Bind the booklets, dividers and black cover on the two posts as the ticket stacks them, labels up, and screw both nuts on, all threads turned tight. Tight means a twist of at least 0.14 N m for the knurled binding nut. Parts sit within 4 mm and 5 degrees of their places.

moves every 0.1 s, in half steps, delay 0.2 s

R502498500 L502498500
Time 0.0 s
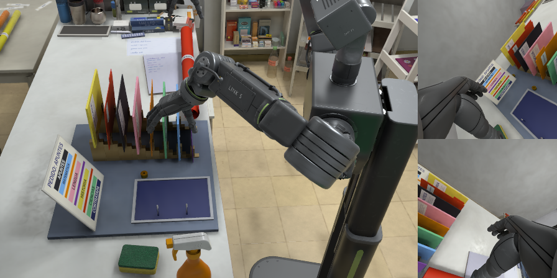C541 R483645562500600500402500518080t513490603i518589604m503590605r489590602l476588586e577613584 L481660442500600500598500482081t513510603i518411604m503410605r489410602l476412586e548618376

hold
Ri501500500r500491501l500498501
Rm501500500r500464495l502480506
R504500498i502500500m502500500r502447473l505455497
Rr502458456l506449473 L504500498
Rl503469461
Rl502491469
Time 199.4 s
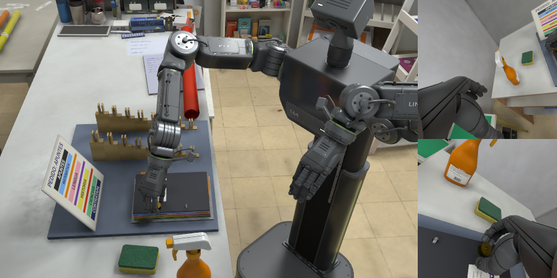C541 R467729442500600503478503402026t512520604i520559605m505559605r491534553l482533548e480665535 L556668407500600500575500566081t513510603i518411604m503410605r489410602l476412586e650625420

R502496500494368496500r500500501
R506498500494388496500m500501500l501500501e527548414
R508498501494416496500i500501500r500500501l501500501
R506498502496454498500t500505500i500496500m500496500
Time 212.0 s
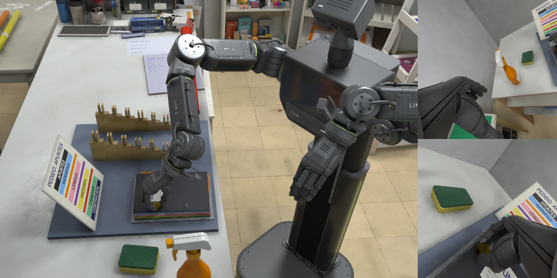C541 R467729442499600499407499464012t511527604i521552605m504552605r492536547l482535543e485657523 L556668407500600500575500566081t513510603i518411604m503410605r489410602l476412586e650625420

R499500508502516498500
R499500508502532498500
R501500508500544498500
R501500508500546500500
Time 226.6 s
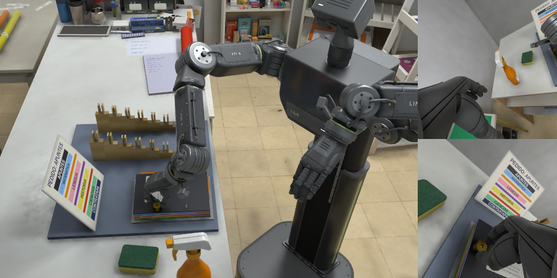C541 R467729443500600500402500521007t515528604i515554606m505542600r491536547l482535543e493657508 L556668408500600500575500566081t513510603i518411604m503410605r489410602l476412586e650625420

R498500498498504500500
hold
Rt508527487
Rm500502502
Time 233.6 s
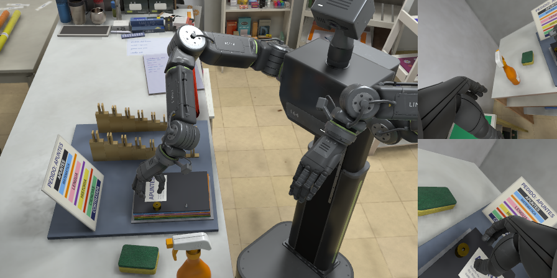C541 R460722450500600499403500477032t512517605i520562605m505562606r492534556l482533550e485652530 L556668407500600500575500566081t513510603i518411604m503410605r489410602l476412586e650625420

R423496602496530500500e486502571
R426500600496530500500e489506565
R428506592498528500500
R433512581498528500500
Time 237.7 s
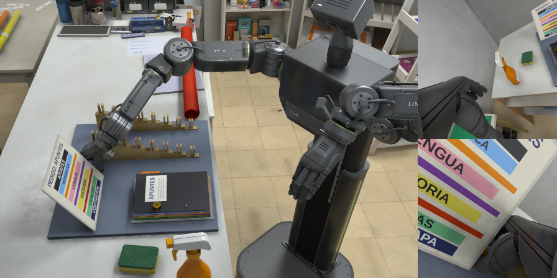C541 R413738483500600496401500513031t512517605i520561605m505561606r492534556l482533550e478671542 L556668408500600500575500566081t513510603i518411604m503410605r489410602l476412586e650625420

Rt500505500i500495500m500494499
Rt500505500i500495500m500494500
Ri500495500m500494500
Rt500500499i499500500m500495500
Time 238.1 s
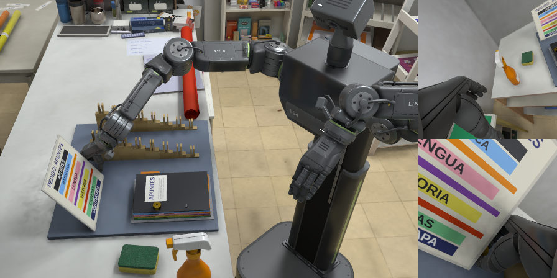C541 R413738483500600496401500513018t512524605i520555605m505553605r492534556l482533550e478671542 L556668408500600500575500566081t513510603i518411604m503410605r489410602l476412586e650625420

Rt500502499i499499499m500499499
Rt501508498i499497499m500498498r500500499
Rt501512497i500495499m500497498r500500497l501500498
Rt501510498
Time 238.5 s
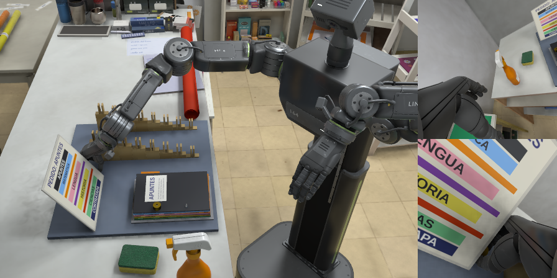C541 R413738483500600496401500513016t512524604i520554605m505551605r492534555l482533550e478671542 L556668408500600500575500566081t513510603i518411604m503410605r489410602l476412586e650625420

Rt501508498
Ri499494499r500500498l500500498
Rr500500498
Rr500500498l500500498
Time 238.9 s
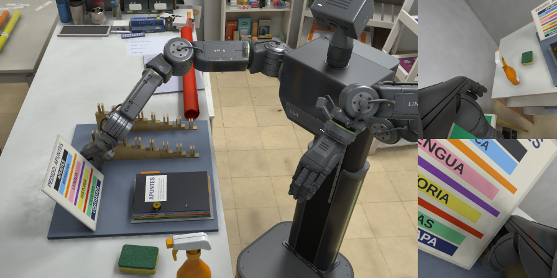C541 R413738483500600496401500513014t512526604i520554606m505551605r492534552l482533547e478671542 L556668408500600500575500566081t513510603i518411604m503410605r489410602l476412586e650625420

hold
Rr500500498l500501498
hold
R502498502502500500500
R504496502r499501498l500501499
R506490504506500500500
R509484507506500498500
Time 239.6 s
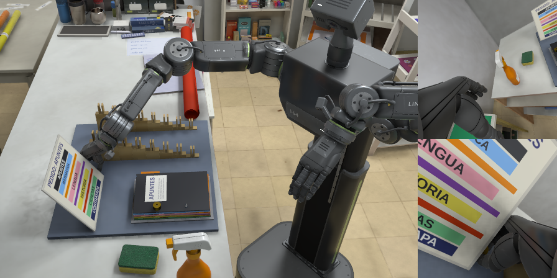C541 R413738483500600496401500513014t512526604i520554606m505551605r492534549l482534544e478671541 L556668408500600500575500566081t513510603i518411604m503410605r489410602l476412586e650625420

R519476508506500498500
R530470506
R544464506
R554460504
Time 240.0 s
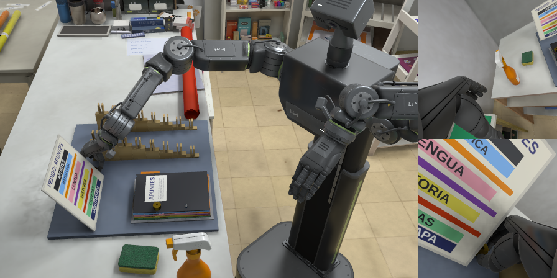C541 R415735484500600499401500513014t512526604i520554606m505551605r491535548l482535544e478668543 L556668407500600500575500566081t513510603i518411604m503410605r489410602l476412586e650625420

R564456499500498500500e504462526
R573454494500496500500t502510498i499493498r500501499l500500499
R578452482500490500500t502511497i499492497m500496499
R581452472500482500500r500501499
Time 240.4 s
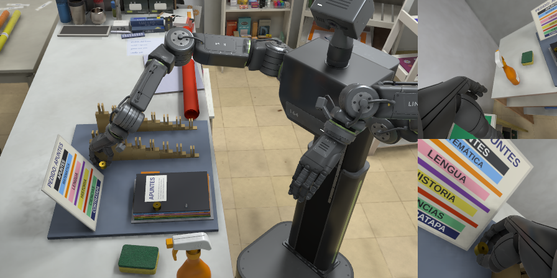C541 R424729484500600500401500512014t512526604i520554606m505551605r491535548l482535543e479663548 L556668408500600500575500566081t513510603i518411604m503410605r489410602l476412586e650625420

R577458466502474498500
R569464466500466498500t503512497i498493498
R559472467500458498500
R551478470500452500500e503488514
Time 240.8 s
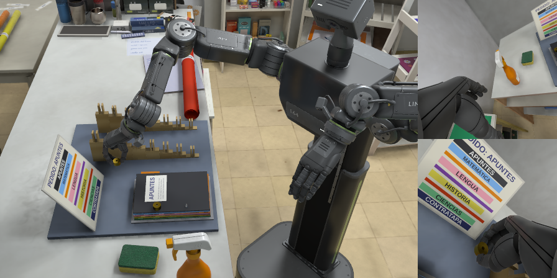C541 R436722479500600500400500500013t512526604i520554605m505550605r491536547l482535543e480658550 L556668407500600500575500566081t513510603i518411604m503410605r489410602l476412586e650625420

R544484472500448500500t502510497e503490514
R542486473500448500500t501507498i499494498m500498499
R540486473500448500500t501508498i499493498
R540486473500448498500i499494498
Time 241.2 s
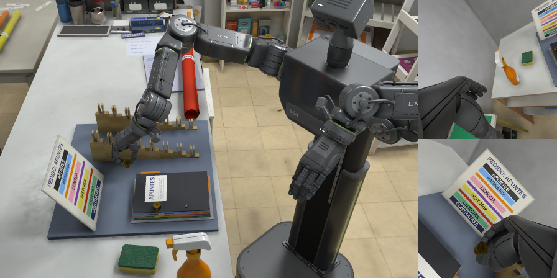C541 R443719474500600500404500473014t513526605i520554605m505550605r491536547l482535543e480657553 L556668408500600500575500566081t513510603i518411604m503410605r489410602l476412586e650625420

R542486471498446498500
R540486473498446500500
R540488473498448500500
R540488473500448500500e502496502
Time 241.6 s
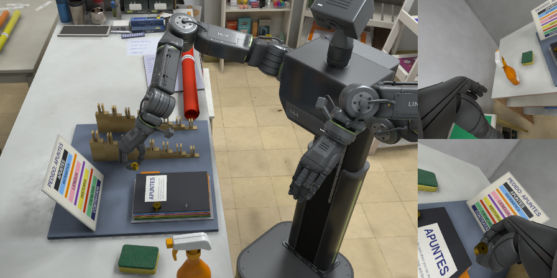C541 R450717469500600500416500446014t513525605i520554605m506550605r491536547l482535543e480657556 L556668407500600500575500566081t513510603i518411604m503410605r489410602l476412586e650625420

R540486473500448500500
R540486473500446500500
R540486471498448500500
R540488473498448500500t501510497
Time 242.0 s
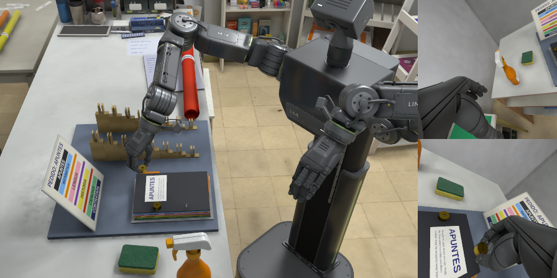C541 R456716465500600501435500424014t513525605i520554605m506550605r491536547l482535543e480657556 L556668407500600500575500566081t513510603i518411604m503410605r489410602l476412586e650626420

R540492473498448498500t501511497i499493498m500497499
R540494475500448498500t501510497m500498499
R538498475500446498500t501508498i499494499
R538498475500446498500e496512480
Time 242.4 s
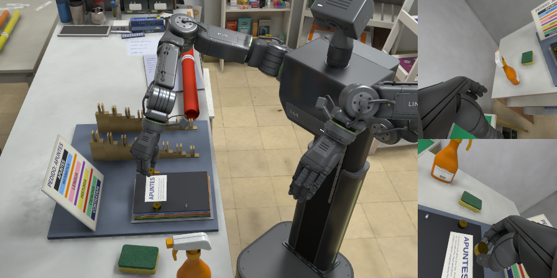C541 R462714460500600500459500409014t513526604i520554605m506550605r491536547l482535543e480658555 L556668408500600500575500566081t513510603i518411604m503410605r489410602l476412586e650626420

R538500475498446498500i499494498
R538500475498448498500
R536502475498448498500
R536502475500448498500
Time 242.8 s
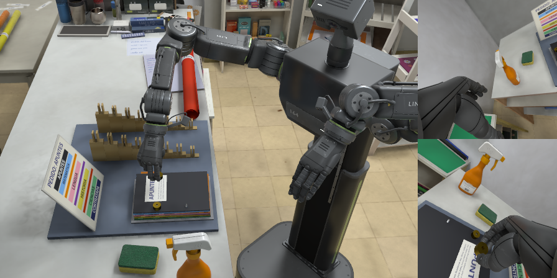C541 R468714456501600501487501401014t513526605i520554605m506550605r491536547l482535543e479660552 L556668407500600500575500566081t513510603i518411604m503410605r489410602l476412586e650625420

R536502475500446498500
R538502475500446498500
R538502475500446498500
R538502475498448498500e502520454
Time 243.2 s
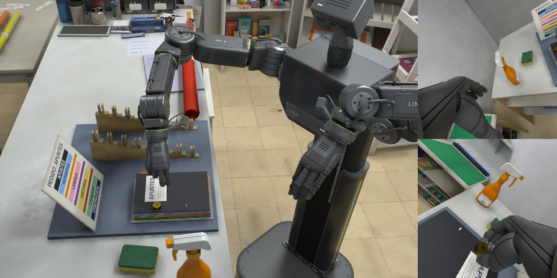C541 R473715451502600502517501401014t513526605i520554605m506550605r491536547l482535543e479665547 L556668407500600500575500566081t513510603i518411604m503410605r489410602l476412586e650625420

R538502477498448498500
R538502475498448498500t501509497i499493498
R538502475500448498500t501508498i499494499m500498500
R536502475500448498500t501509497i499493498
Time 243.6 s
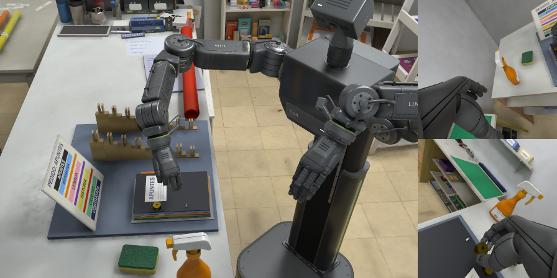C541 R479715447502600502544500410014t512526604i520554605m506550605r491536547l482535543e479668539 L556668407500600500575500566081t513510603i518411604m503410605r489410602l476412586e650625420

R534508479500450498500t502510497m499497499
R530512482500452498500t502509498
R521518490500462498500t502510498
R515520493500470500500t501509498m500498499
